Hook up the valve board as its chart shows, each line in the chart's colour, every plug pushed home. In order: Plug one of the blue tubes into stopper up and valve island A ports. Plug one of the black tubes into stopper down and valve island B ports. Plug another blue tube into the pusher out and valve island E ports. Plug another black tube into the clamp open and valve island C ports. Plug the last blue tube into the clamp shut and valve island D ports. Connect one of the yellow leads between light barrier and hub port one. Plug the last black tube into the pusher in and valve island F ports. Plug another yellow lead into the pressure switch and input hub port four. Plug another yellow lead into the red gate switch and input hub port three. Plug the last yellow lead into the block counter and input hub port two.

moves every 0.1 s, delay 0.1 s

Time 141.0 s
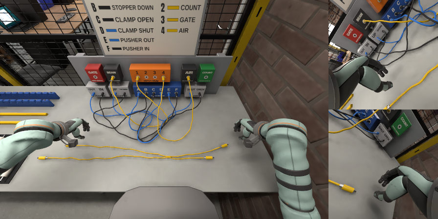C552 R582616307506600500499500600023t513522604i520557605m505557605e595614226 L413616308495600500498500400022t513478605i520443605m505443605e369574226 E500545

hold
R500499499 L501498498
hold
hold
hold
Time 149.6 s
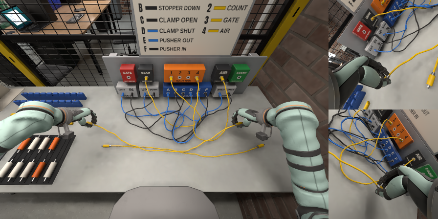C552 R579609315505600503461500592006t513529604i520547605m505549605e605606236 L421609316495600502463500407006t513470605i520452605m506450606e368568237 E500545

R497490503500498500500 L503489504500502500500
R494479507500495499500 L505479508500505501500
R491475513499491499500 L508474516499508501500
R486475520499487499500e506481538 L511473524499511501500
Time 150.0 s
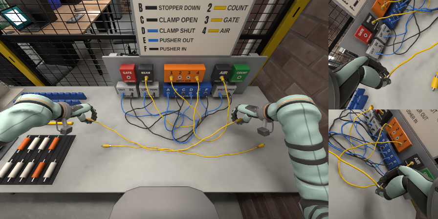C552 R577604318506600502456500590006t513529604i520547605m505549605e607603240 L422604319494600502458499409006t513470605i520452605m506450606e368565239 E500545

R482477525499485498500e499481543 L513475530499514501500
R479479526499484498500e495481543 L514478531498516502500
R476482524499483498500e491482540 L516480528499516502500
R475484522499482499500e487484537 L517483525499516502500
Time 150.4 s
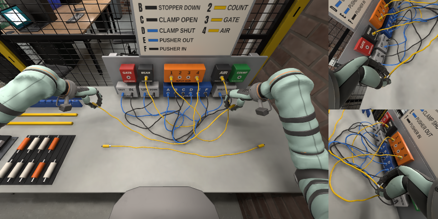C552 R569595329509600501436504577006t513529604i520547605m505549605e608594257 L428594332492600500440495420006t513470605i520452605m506450606e372563255 E500545

R473486519499482499500e484486534 L518485521499516502500
R472488516499483498500e481487532 L520487518499516501500
R471490514499483498500e479488529 L520489516499516501500
R470491513499483498500e478489527 L520491514499516502500
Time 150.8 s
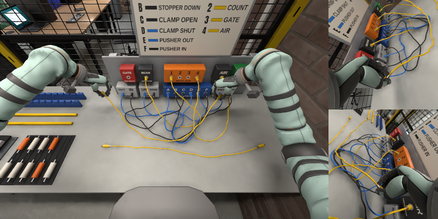C552 R557590337511599501418509557006t513529604i520547605m505549605e602587273 L436589342490599500422492438006t513470605i520452605m506450606e380564270 E500545

R470492511499483499500e477490525 L521492512499516502500
R470493508499483499500e476490522 L522492511499516502500
R470495506499483498500e476490520 L522494510499515502500
R470496505499483498500e475490519 L521496510499515502500
